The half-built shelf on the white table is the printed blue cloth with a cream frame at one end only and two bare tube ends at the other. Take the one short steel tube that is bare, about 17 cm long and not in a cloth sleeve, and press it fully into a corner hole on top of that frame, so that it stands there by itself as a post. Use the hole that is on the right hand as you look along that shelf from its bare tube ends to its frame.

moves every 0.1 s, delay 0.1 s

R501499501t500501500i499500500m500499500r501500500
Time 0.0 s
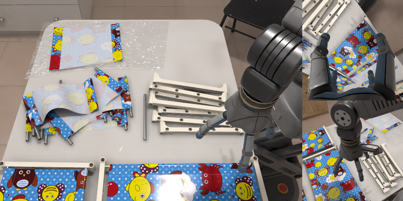C555 R543622316500600501503501400126t500427623i572500623m500572623r428500623e590537358

R498500503t500512500i488500500m500488500r512500500
R493502507500501500500
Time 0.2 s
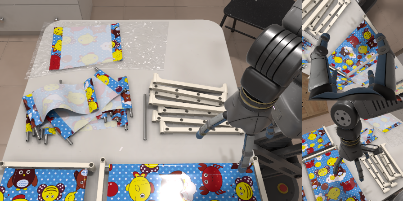C555 R543622316500600501503501400126t500429623i571500623m500571623r429500623e590537358

R484506513500503500500t500510499i490500499m500490499r510500499
R475510520500505500500t500507499i490500499m500490499r510500499
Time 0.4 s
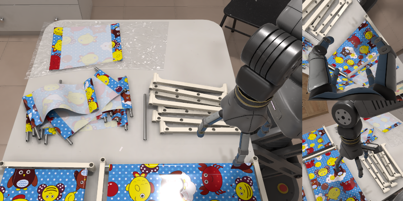C555 R541623318501600501502501400109t500438624i561500624m500561624r439500624e589537358

R467513526500508500500t500506500i489500500m500489500r511500500
R462516529500510501500t500505500i488500500m500488500r512500500
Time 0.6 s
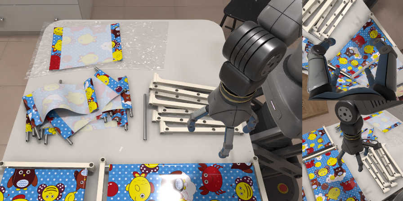C555 R534625323501600501497501400100t500443623i556500623m500556623r444500623e586538358

R460519531500513501500t500506500i488500500m500488500r512500500
R460520531500516501500t500507500i488500500m500488500r512500500
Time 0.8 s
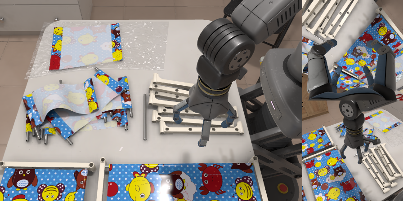C555 R526629329501600501489501401090t500446623i549500623m500549623r451500623e580540359

R460522530500518501500t500508500i488500500m500488500r512500500
R462524529500520501500t500508500i488500500m500488500r512500500
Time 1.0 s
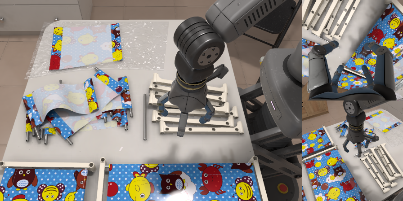C555 R517634336501600500476500403078t500450623i542500623m500542623r458500623e574544359

R464527528500523501500t500509500i488500500m500488500r512500500
R466530527500525501500t500512500i488500500m500488500r512500500
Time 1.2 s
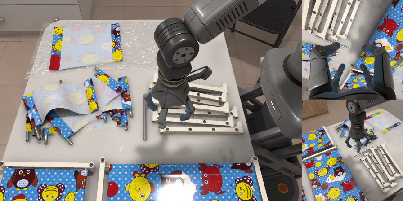C555 R508640342501600500461500408066t500455623i535500623m500535623r465500623e567549361

R471532523500523501500t500512500i489500500m500489500r511500500
R478532518500520501500t500512500i495500500m500495500r506500500
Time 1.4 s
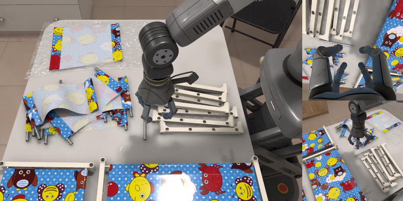C555 R501647347501600500445500417052t500463623i528500623m500528623r472500623e560555362

R487527511500514501500t500512500i496500500m500496500r504500500
R494519505500507501500t500504498i492500497m500492497r508500497
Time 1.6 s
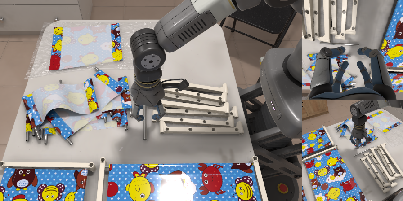C555 R497655350501600500434500425041t500470623i525500623m500525623r476500623e555561363

R499512502t500514494i476500489m500476489r523500489
R500506501t500505498i493500497m500493497r507500497
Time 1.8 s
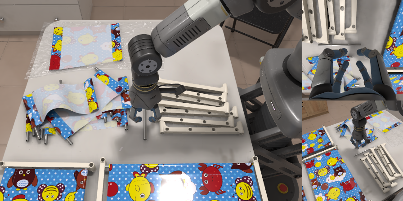C555 R496658351500600500431500428032t500474622i520500622m500520622r480500622e553564364

R501502501t500512496i487500493m500487493r513500493
Rt500496503i508500504m500508504r492500504
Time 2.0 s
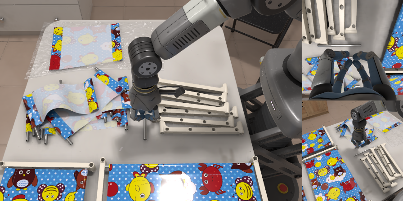C555 R495660351500600500431500428016t500481620i510500618m500510618r490500618e552565363

Rt500495504i513500506m500513506r487500506
Rt500494504
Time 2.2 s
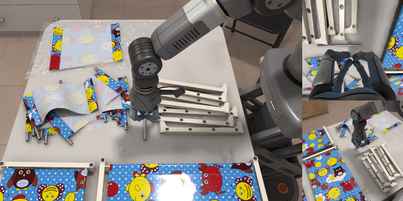C555 R495660351500600500431500428017t500481621i511500619m500512619r489500619e552565364

Ri508500503m500508503r492500503
hold
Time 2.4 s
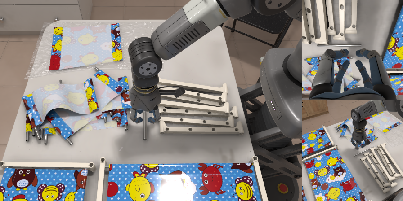C555 R496660351500600500431500428030t500477623i521500623m500521623r479500623e552565363

R501498501
R502497501
hold
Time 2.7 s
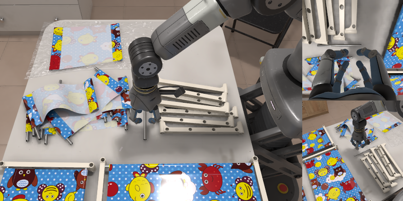C555 R496660351500600500431500428031t500477623i522500623m500522623r478500623e552565363

R501498501
hold
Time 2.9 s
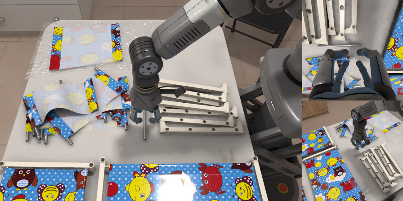C555 R496659351500600500431500428032t500477623i522500623m500522623r478500623e552565364

hold
R501505501
R500513501
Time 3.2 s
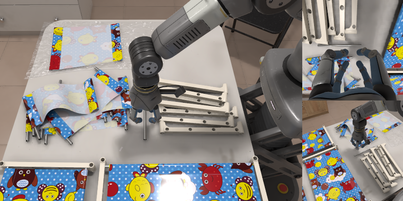C555 R496659351500600500431500428032t500477623i522500623m500522623r478500623e552565364

R499524501
R499531500500499500500
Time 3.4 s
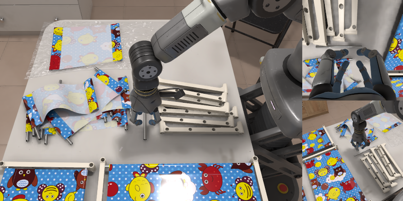C555 R495664351500600500431500428032t500477623i522500623m500522623r478500623e551566363

R500533500
R501530500
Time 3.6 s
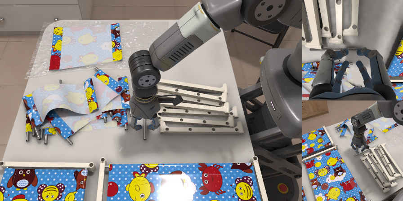C555 R495671351500600500432501427032t500477623i522500623m500522623r478500623e549571363

R501522501
R501513501
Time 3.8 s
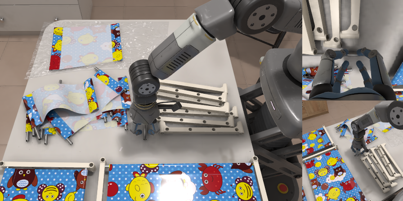C555 R495678351501600501432501427032t500477623i522500623m500522623r478500623e547576362

R501507501
R501503501
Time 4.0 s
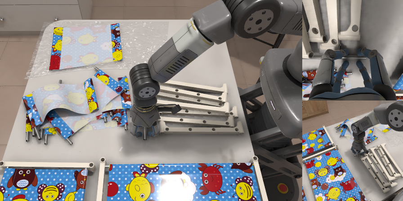C555 R495680351500600500432500427031t500477623i522500623m500522623r478500623e547578362

hold
hold
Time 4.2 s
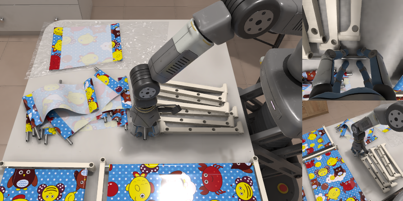C555 R495680351500600500432500427031t500477623i522500623m500522623r478500623e546578362

Rt500505500i495500500m500495500r505500500
hold
Rt500505500i495500500m500495500r505500500
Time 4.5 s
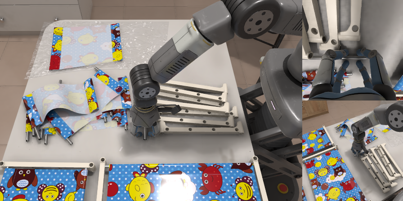C555 R495680351500600500432500427028t500479623i521500623m500521623r479500623e546578362

Rt500505500i495500500m500495500r505500500
Rt500505500i495500500m500495500r505500500
